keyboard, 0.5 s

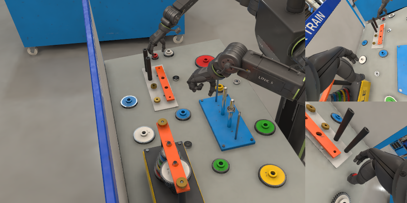R -51 981 1376, 1 100 -1, -92 1 -40, 44, tips 12 11 104, 20 68 105, 6 68 105, -8 33 55, -18 33 50. L 108 742 804, 0 100 0, 84 0 -55, 42, tips 13 -12 105, 20 -66 105, 5 -66 105, -8 -34 56, -18 -33 50. Base. Camera 1047, -6 70 72, 100 8 0

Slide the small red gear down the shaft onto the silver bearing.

R> a10 f8 w24 e1
